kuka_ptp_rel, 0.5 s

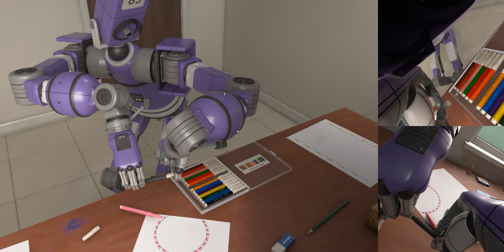R joints 137 -3 -87 82 -113 69 -117, 545 220 67, -5 9 -99, 87 50 0, 4, tips 16 35 124, 20 54 125, 4 53 125, -12 51 122. L joints 134 57 -84 78 126 -115 -120, 500 298 69, 7 -12 -99, 86 50 0, 0, tips 18 -35 107, 19 -55 109, 7 -45 63, -10 -44 56. Torso joints 186. Camera 1101 514 617, -81 -23 -53, -26 96 -2

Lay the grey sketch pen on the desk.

R: PTP_REL {A1 -0.43, A2 0.02, A3 -0.29, A4 -0.04, A5 -0.25, A6 -0.32, A7 0.06}
R: GRIP(0.0)
R: SET_thumb({thumb_x -1.6, thumb_y -1.2, thumb_z 0.5})
R: SET_index({index_x 0.0, index_y -1.1, index_z -0.8})
L: PTP_REL {A1 3.92, A2 3.62, A3 -5.95, A4 0.61, A5 1.15, A6 -0.17, A7 -3.81}
SET_torso({t1 2.9})
